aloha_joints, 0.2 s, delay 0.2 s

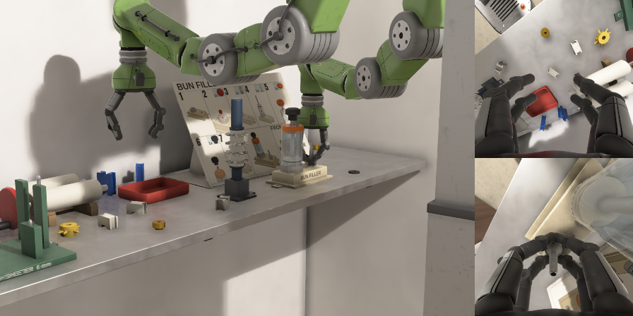R joints 28 15 27 55 140 119 76, 517 -426 50, 0 1 -100, 82 58 0, 0, tips 20 -3 144, 18 4 145, -18 3 144, -18 -4 144. L joints -7 26 36 50 122 145 2, 618 134 194, 0 0 -100, 60 80 0, 60, tips 18 38 147, 18 -38 147, -18 -37 147, -18 37 147. Torso joints 840. Base. Camera -535 1252 466, 60 -77 -20, -79 -61 0
[-0.116, 0.461, 0.620, 0.866, 2.134, 2.531, 0.039, 0.48, 0.018, 0.038, 0.147, 0.018, -0.038, 0.147, -0.018, -0.037, 0.147, -0.018, 0.037, 0.147, 0.486, 0.257, 0.476, 0.957, 2.439, 2.084, 1.332, 0.00, 0.020, -0.003, 0.144, 0.018, 0.004, 0.145, -0.018, 0.003, 0.144, -0.018, -0.004, 0.144, 0.840, 0.000, 0.000, 0.000]

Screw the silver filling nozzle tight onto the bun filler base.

[-0.116, 0.464, 0.616, 0.865, 2.136, 2.529, 0.041, 0.48, 0.018, 0.039, 0.147, 0.018, -0.038, 0.147, -0.018, -0.037, 0.147, -0.018, 0.037, 0.147, 0.488, 0.246, 0.512, 0.926, 2.442, 2.071, 0.956, 0.16, 0.019, -0.017, 0.147, 0.018, 0.018, 0.147, -0.018, 0.018, 0.147, -0.018, -0.017, 0.147, 0.840, 0.000, 0.000, 0.000]
